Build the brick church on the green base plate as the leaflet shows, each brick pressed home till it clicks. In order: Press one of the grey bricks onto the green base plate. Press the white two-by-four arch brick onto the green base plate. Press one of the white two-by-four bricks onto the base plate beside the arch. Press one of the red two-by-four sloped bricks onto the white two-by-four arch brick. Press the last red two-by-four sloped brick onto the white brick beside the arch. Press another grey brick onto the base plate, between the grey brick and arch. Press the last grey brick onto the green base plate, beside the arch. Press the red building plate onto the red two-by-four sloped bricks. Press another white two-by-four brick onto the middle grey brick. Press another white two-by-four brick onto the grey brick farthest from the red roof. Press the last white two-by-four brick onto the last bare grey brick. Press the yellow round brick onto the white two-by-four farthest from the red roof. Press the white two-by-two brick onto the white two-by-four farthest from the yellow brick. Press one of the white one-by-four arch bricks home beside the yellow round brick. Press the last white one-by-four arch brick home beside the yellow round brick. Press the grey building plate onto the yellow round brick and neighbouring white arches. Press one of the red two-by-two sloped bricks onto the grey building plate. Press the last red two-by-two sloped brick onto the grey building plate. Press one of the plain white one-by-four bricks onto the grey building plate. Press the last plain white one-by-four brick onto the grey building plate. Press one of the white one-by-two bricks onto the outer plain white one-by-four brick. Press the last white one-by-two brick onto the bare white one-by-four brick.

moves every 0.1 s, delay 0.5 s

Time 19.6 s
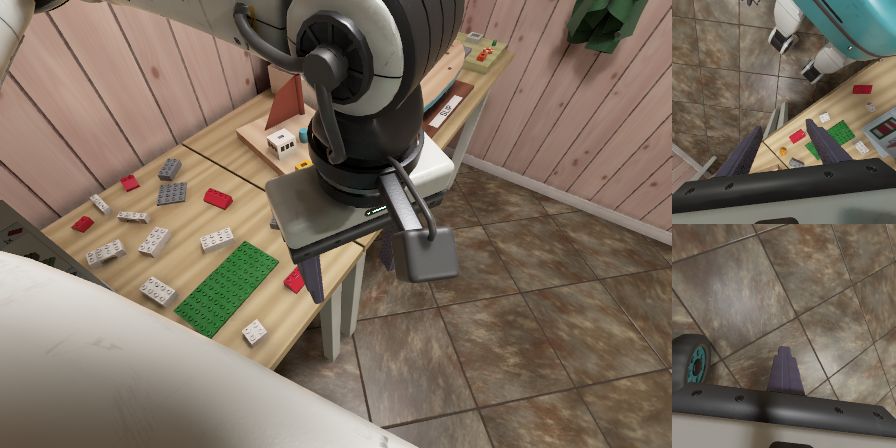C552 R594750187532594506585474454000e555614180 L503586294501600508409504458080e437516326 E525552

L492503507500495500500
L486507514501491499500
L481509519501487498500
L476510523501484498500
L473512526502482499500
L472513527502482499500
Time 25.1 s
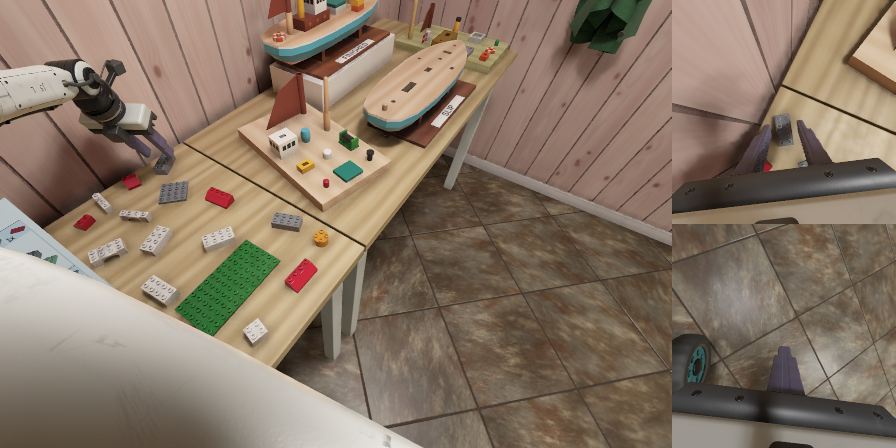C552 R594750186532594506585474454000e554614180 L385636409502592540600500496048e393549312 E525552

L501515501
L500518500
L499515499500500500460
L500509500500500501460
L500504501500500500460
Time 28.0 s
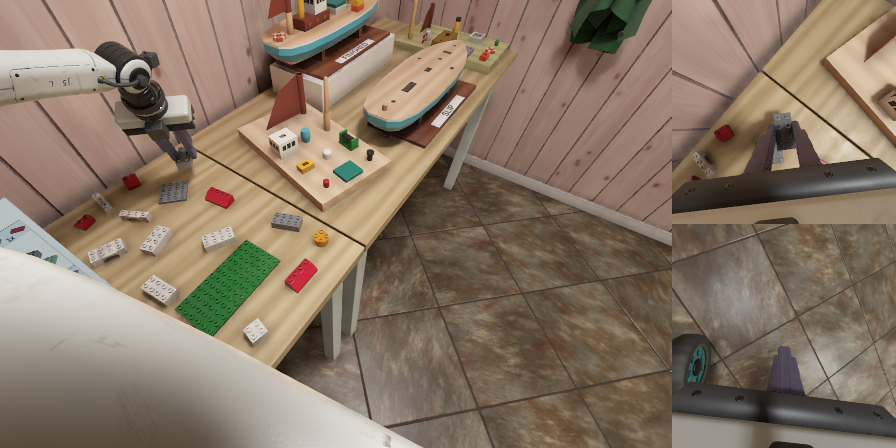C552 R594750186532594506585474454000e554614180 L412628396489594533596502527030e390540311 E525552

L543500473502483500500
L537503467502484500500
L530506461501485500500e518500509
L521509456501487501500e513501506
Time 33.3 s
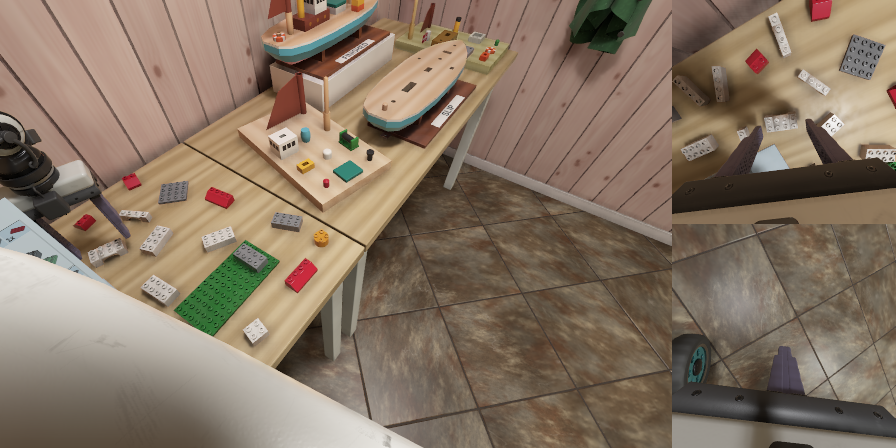C552 R594750187532594506585474454000e554614180 L379636339500600500581500559079e365543270 E525552

L499517501
L499515501500500500460
L500509500500500500460
L501504500500500500460
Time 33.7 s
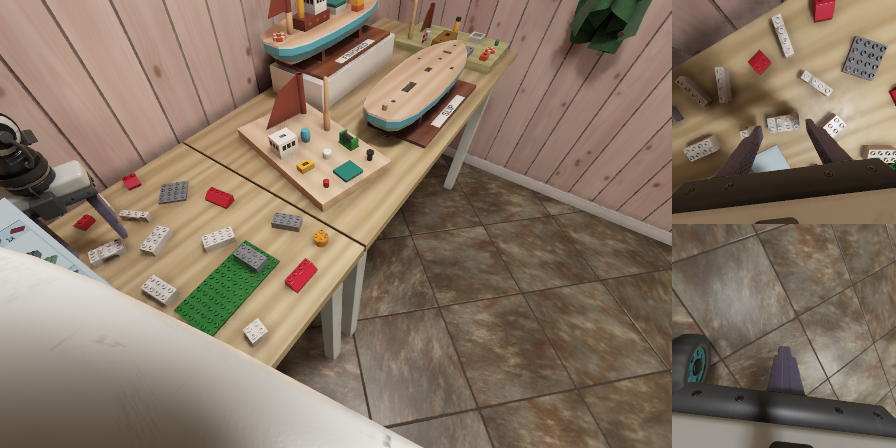C552 R594750187532594506585474454000e554614180 L379637339500600500581500559079e366543271 E525552

hold
L500500500500500500460
L499500500500500500490
L499500500500500500490
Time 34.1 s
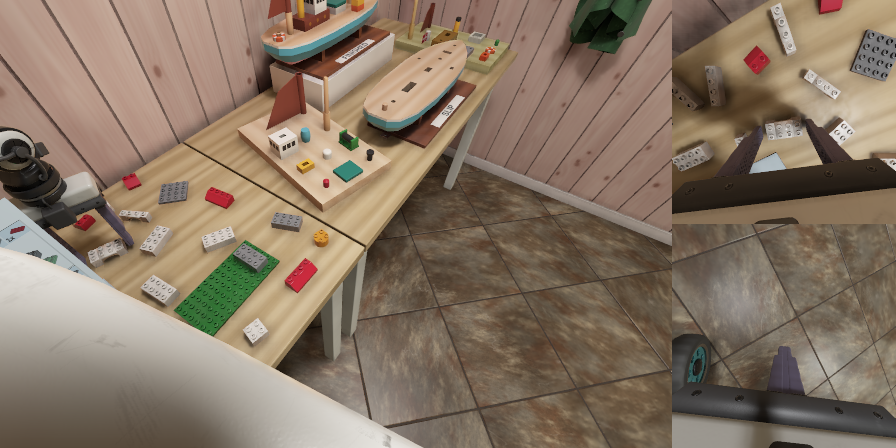C552 R594750186532594506585474454000e554614180 L378644340500600500581500559079e366542274 E525552

L500500500500500500490
hold
hold
hold
hold
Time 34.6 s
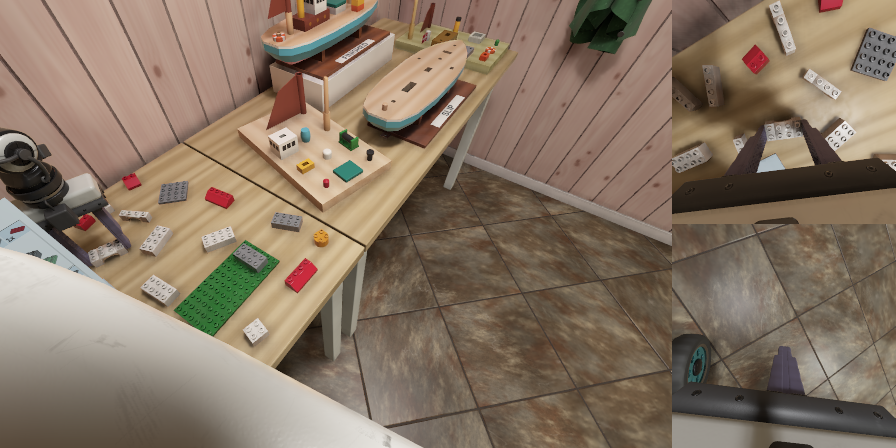C552 R594750187532594506585474454000e554614180 L379644340500600500581500559062e366542274 E525552

L500494500
L500487500e498504492
L502477501
L508471502500499500500
L523478506499498501500
L539490511499497501500
L547500509499495501500
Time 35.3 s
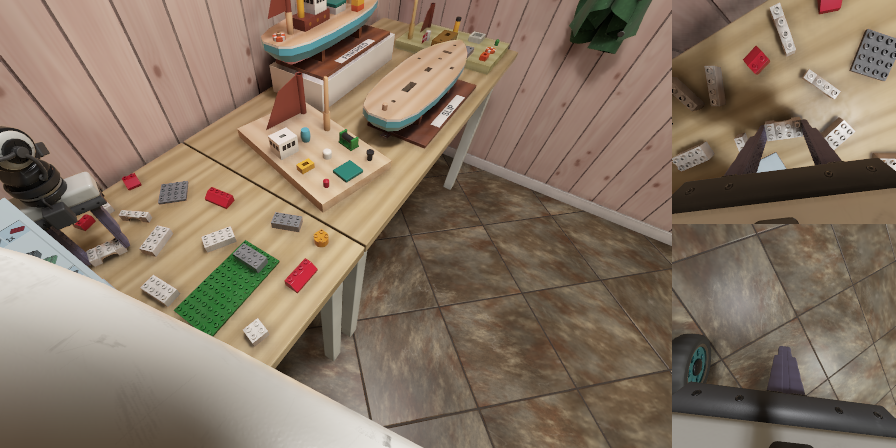C552 R594750186532594506585474454000e554614180 L378641339500600500581500559062e366543272 E525552

L548504501500493501500
L547503489501491500500
L546501480501489499500
L544500476500489498500
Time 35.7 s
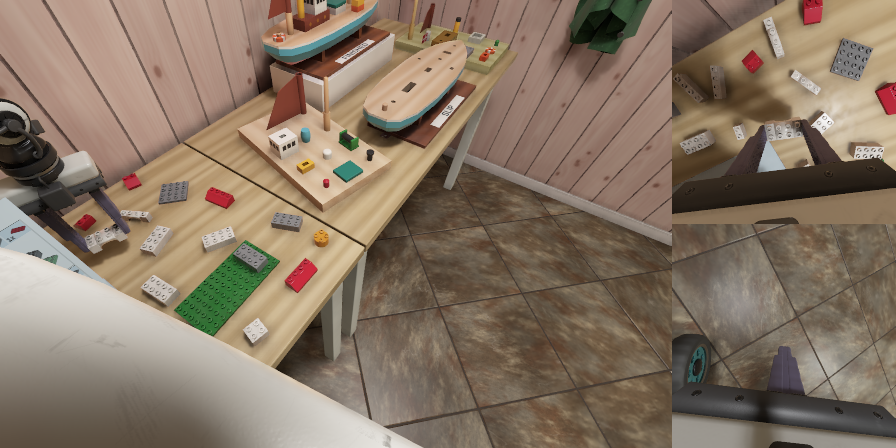C552 R594750187532594506585474454000e554614180 L389632342499600500579501561062e367542275 E525552

L543500474500489498500
L543501474500491499500
L542502475499493499500
L538502478499494499500
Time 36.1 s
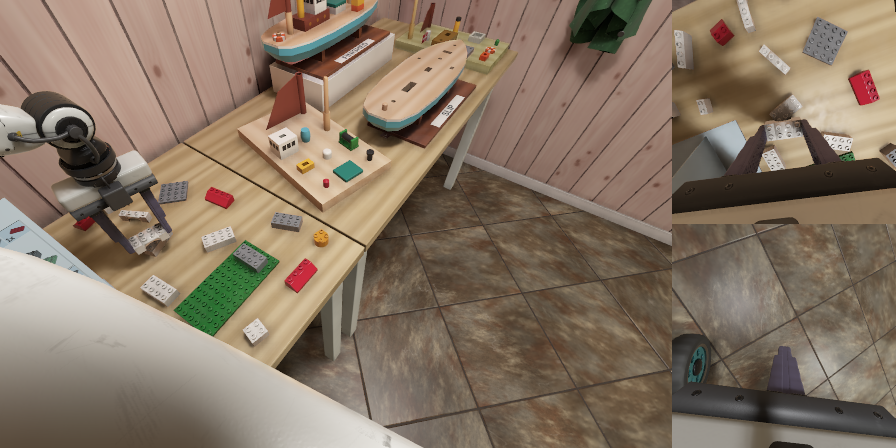C552 R594750187532594506585474454000e554614180 L410633339498600500570501571062e369541281 E525552

L532502481500495499500
L523501486
L514501492499498500500
L506500497499499500500
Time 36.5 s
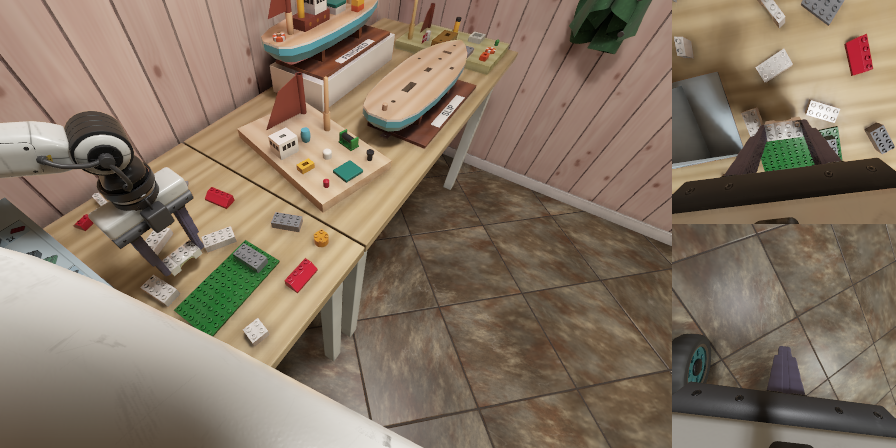C552 R594750187532594506585474454000e554614180 L429634327499600500560500580062e371541286 E525552

hold
L500500500
hold
L500501500
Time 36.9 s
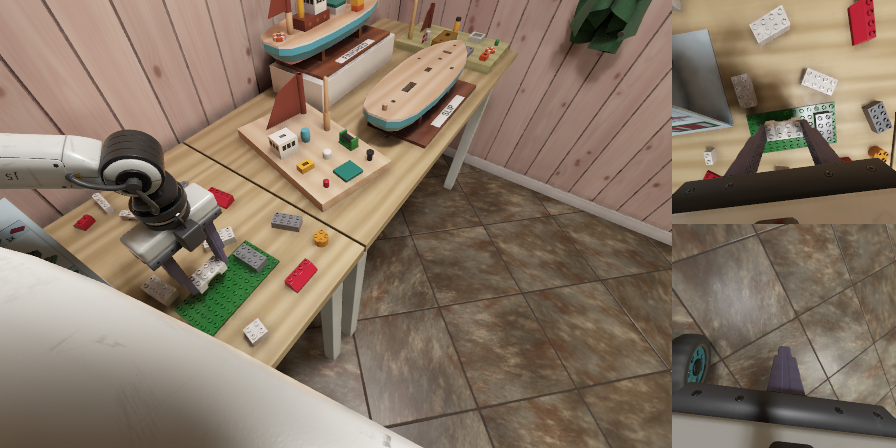C552 R594750187532594506585474454000e554614180 L439634321500600500556500583062e374541292 E525552

L500505500
L500510500
L499513501
L499515501
L500512500
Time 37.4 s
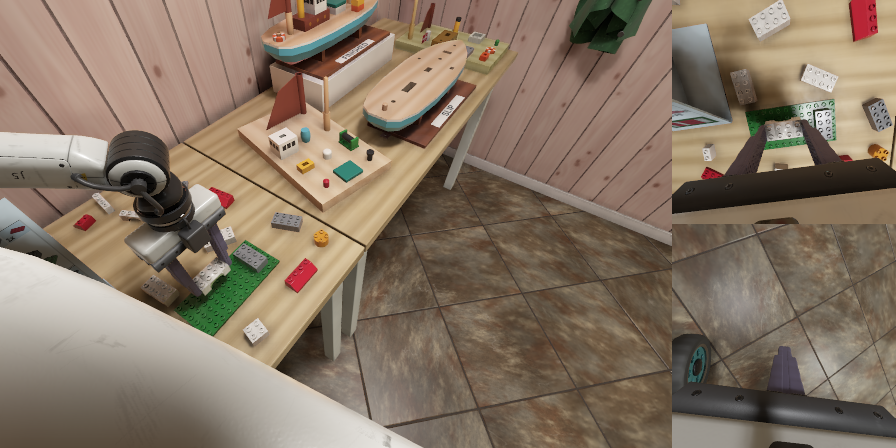C552 R594750187532594506585474454000e554614180 L440634320500600500555500583062e375541293 E525552

L500508500
L500507500
L499508500
L499510500
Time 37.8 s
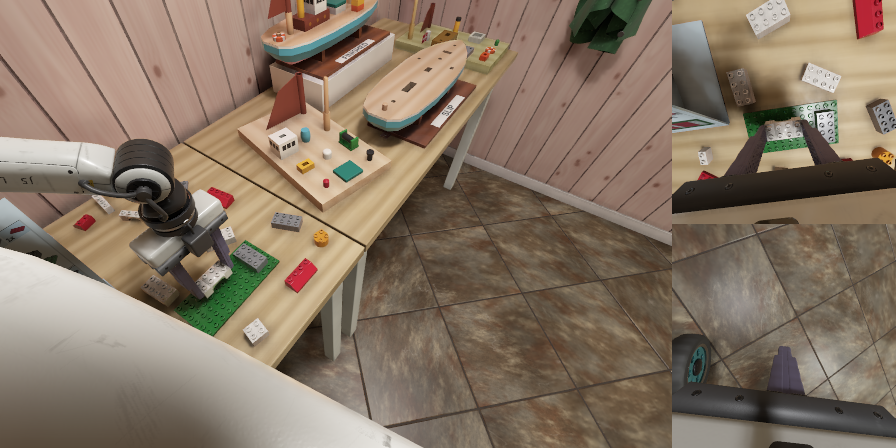C552 R594750186532594506585474454000e554614180 L440638321500600500555500583062e376542294 E525552

L499511499
L499512499
L499511499500500500510
L499507499
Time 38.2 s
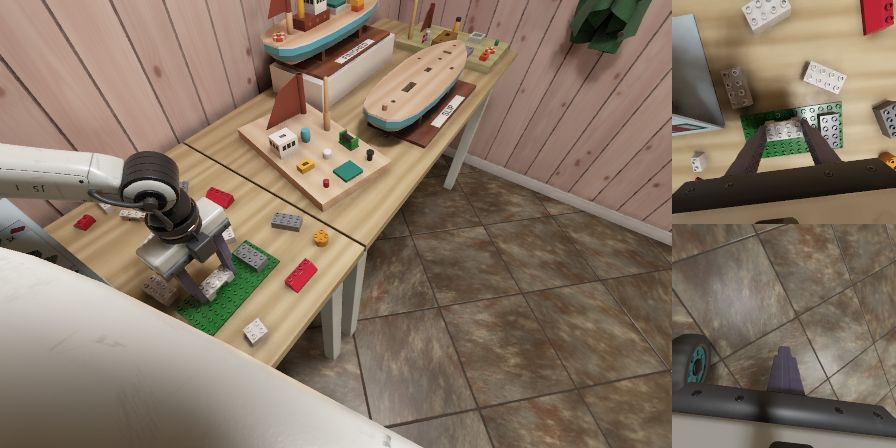C552 R594750187532594506585474454000e554614180 L440643321500600500555500583062e377543296 E525552

L499503499
hold
L499502499
L500500500
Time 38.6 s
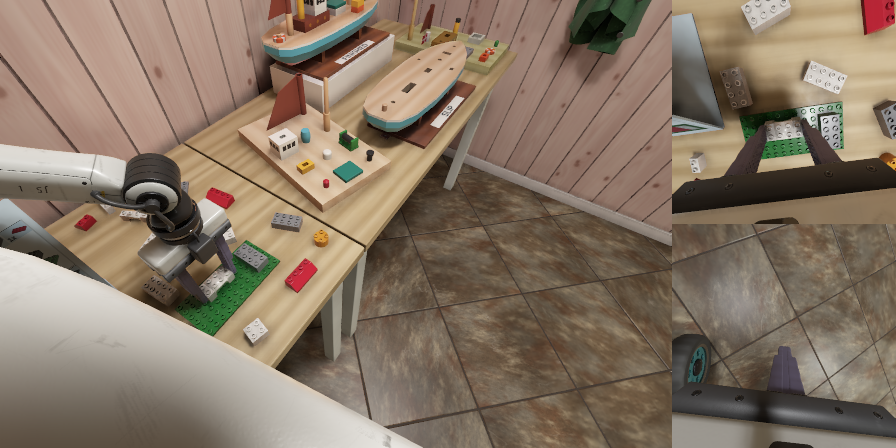C552 R594751187532594506585474454000e554614180 L440643321500600500555500583062e377543297 E525552

hold
hold
hold
hold
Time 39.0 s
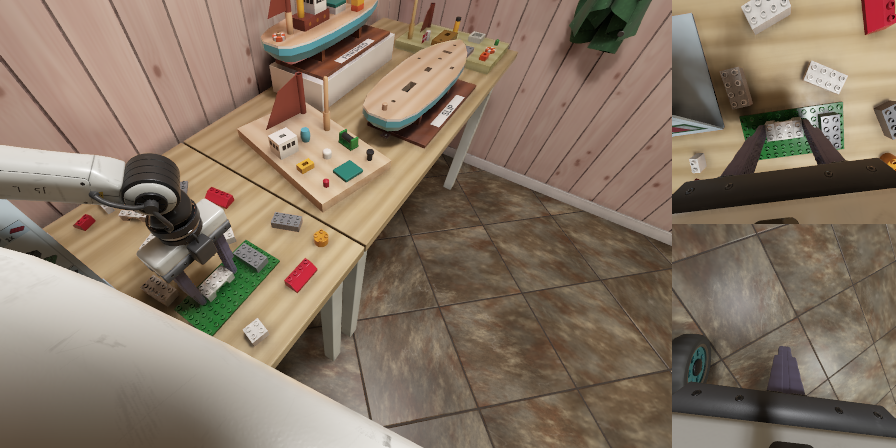C552 R594750187532594506585474454000e554614180 L440643321500600500555500583072e377543296 E525552

L500494500
L500486500
L498476500500503500500
L496471499499507500500
L493479499498512501500
L490491499498516501500
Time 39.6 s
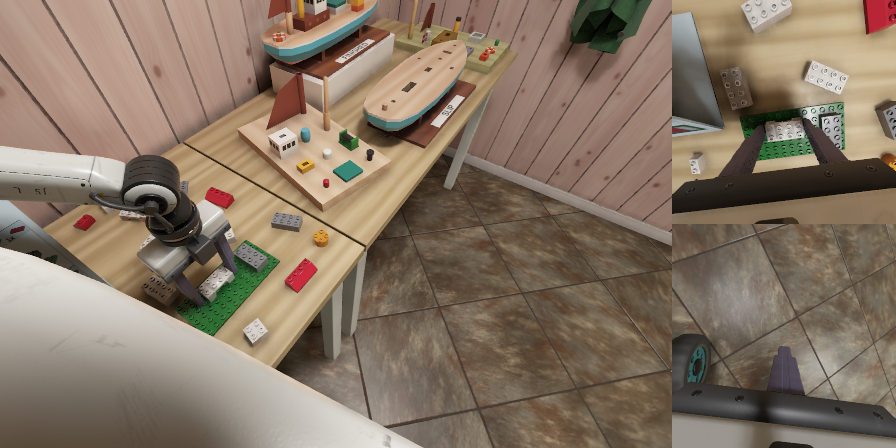C552 R594750186532594506585474454000e554614180 L440642321500600500555500583072e377542295 E525552

L489498499497518501500
L488501498497518501500
L489502498497518501500
L489502498497519501500
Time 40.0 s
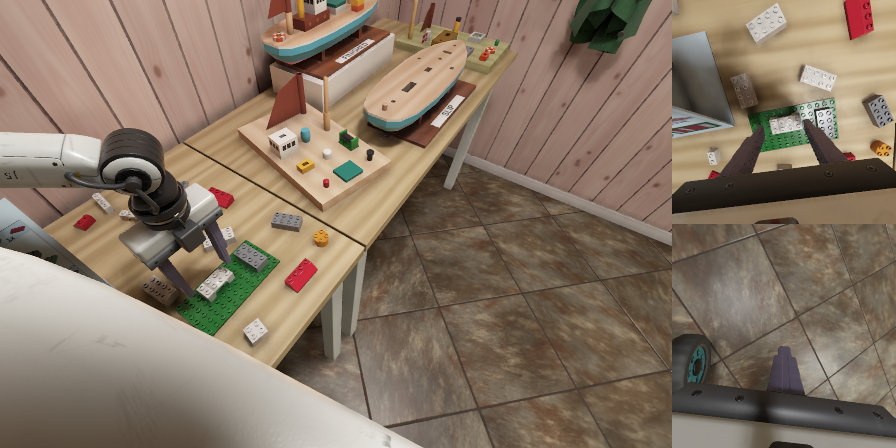C552 R594750187532594506585474454000e554614180 L438632321500600499562500579072e374541292 E525552

L488501499498519500500
L488500499498518500500
L489499498497518500500
L489499499497518500500
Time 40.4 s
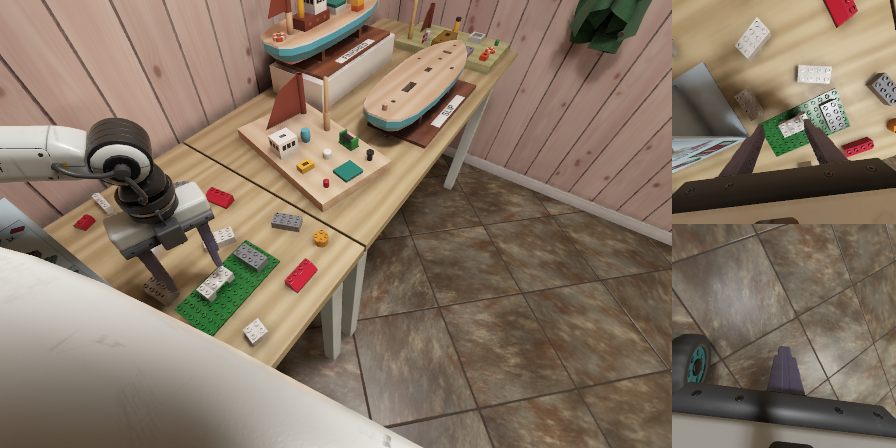C552 R594750187532594506585474454000e554614180 L433631320497600495583505556072e372541288 E525552

L489500499497518500500
L489501498496518499500
L489501498496518499500
L489502498497518499500
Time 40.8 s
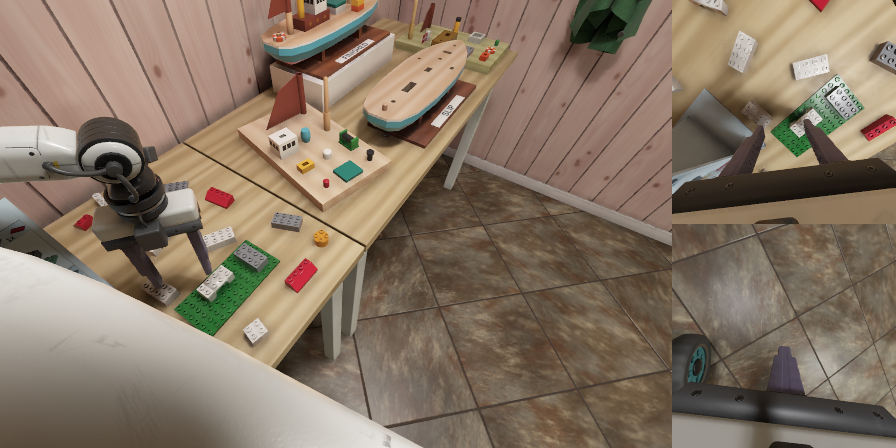C552 R594750187532594506585474454000e554614180 L428631319495600492595507530072e371541286 E525552

L489503498497518499500
L488504499496518499500
L488505499496518499500
L489506499497518499500
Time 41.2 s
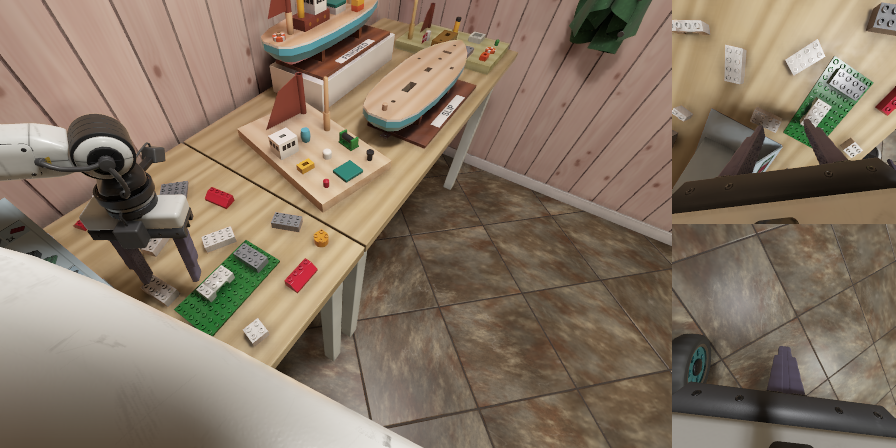C552 R594750186532594506585474454000e554614180 L423632318494599488600507502072e370540284 E525552

L490506499497517499500
L491505498497514499500
L494504499498510499500
L496502500499506499500
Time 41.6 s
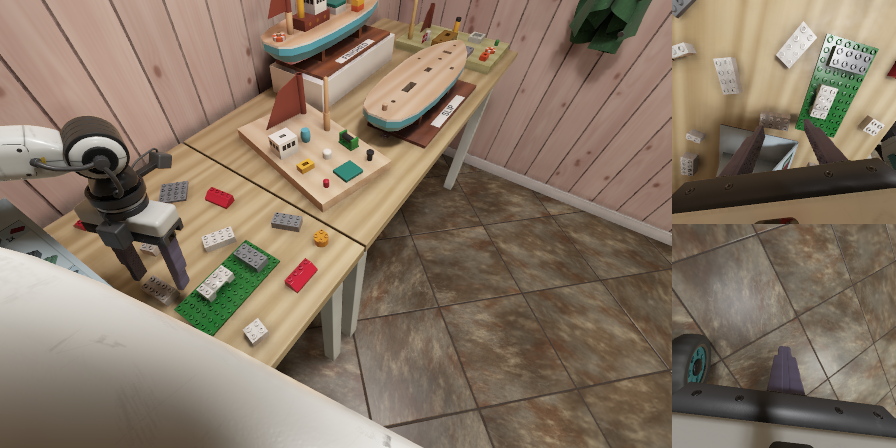C552 R594750186532594506585474454000e554614180 L418633317492598484596504473072e370540283 E525552

hold
hold
L501500500500500500500
hold
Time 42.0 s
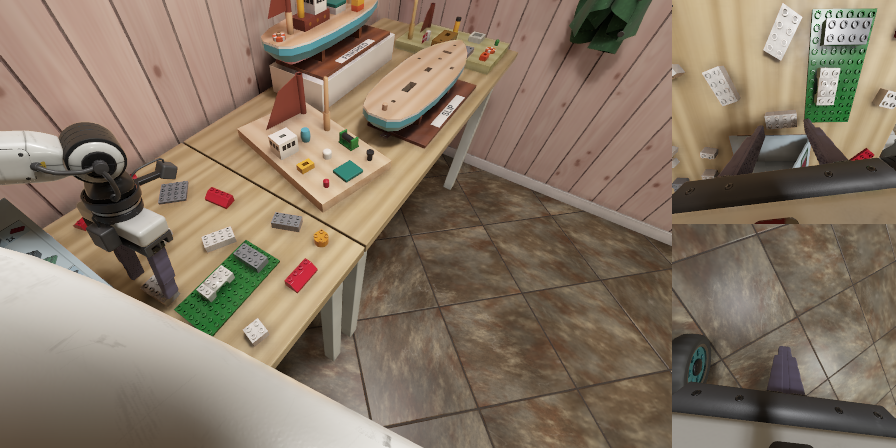C552 R594750186532594506585474454000e554614180 L414635317490598482589501454072e369540283 E525552

L500502500
L499508501
L499514501
L499516500
L499514500500500500460
L500509500500500500460
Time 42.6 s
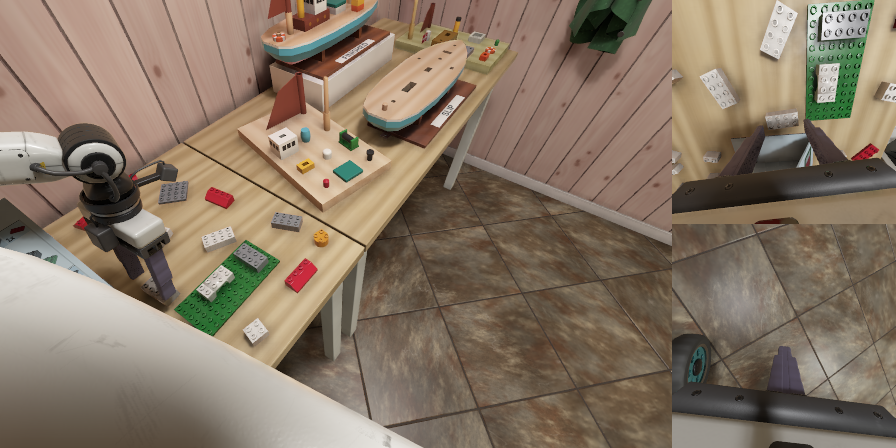C552 R594750187532594506585474454000e554614180 L413636317490598482587500451072e369540283 E525552

L500504500500500500460
L500501501500500500460
L500501501500500500490
L500501500500500500490
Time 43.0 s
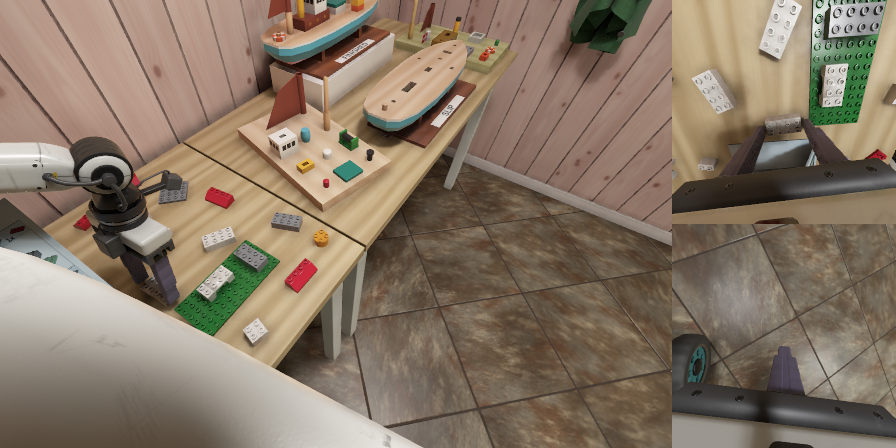C552 R594750187532594506585474454000e554614180 L413642317490598482587500451072e371541285 E525552

L500501500500500500490
hold
hold
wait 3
L500495500
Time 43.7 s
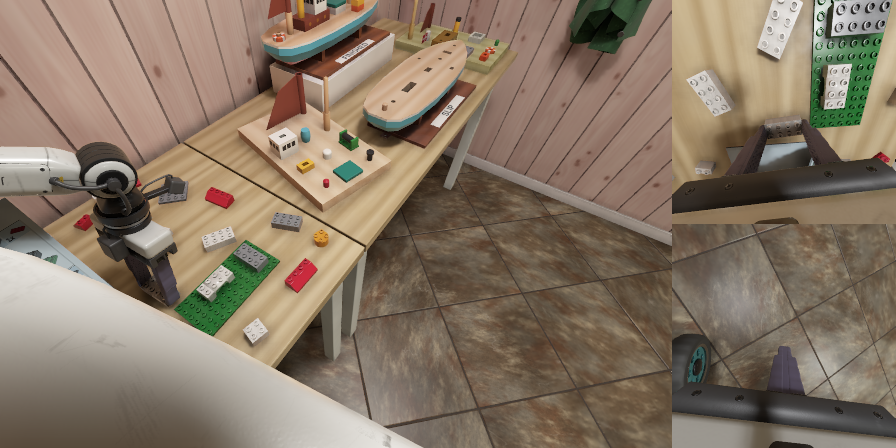C552 R594750187532594506585474454000e554614180 L413643317490598482587500451062e371541286 E525552

L500487500
L502474500501497500500
L505467500501494500500
L509476500501489500500
L513489500501484500500
L514496499501482500500
L515499499502482499500
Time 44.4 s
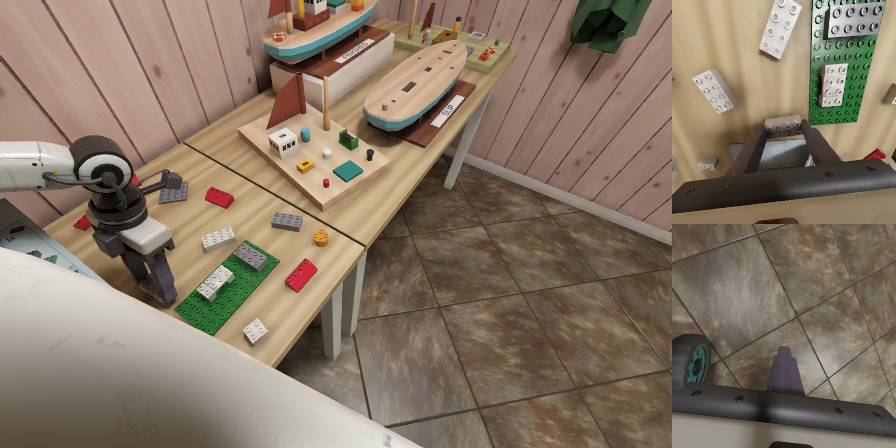C552 R594750186532594506585474454000e554614180 L414637317490598482588500453062e370540283 E525552

L515501499502482499500
L515501500501481500500
L514500500501482500500
L514499499501482499500
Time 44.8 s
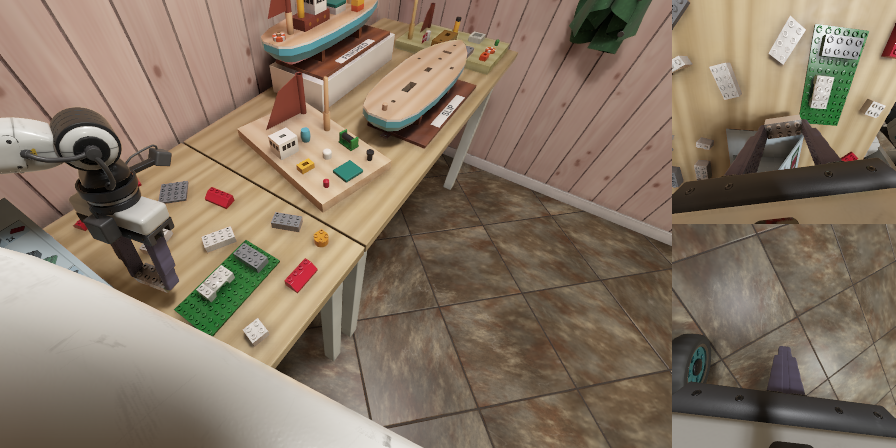C552 R594750186532594506585474454000e554614180 L419630317494598483596501473062e369539282 E525552

L515498499501481499500
L515498500500482499500
L515499500500482499500
L514499499500481499500
